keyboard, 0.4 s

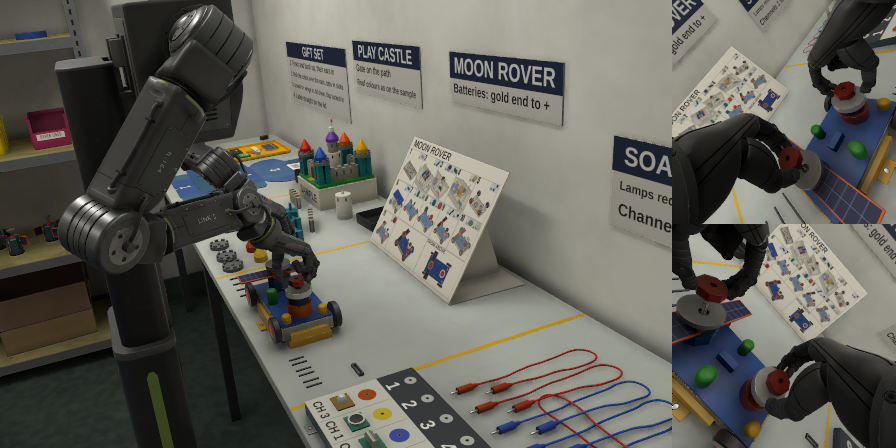R -129 531 1133, 0 100 0, 86 0 50, 35, tips 12 15 104, 20 63 105, 5 63 105, -8 34 55, -18 33 50. L -179 504 1263, 0 100 0, -100 0 0, 22, tips 13 -23 104, 19 -59 105, 4 -56 105, -9 -36 47, -18 -35 43. Base. Camera 1451, -3 35 94, 100 9 0

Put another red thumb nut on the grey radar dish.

L> a1 x15
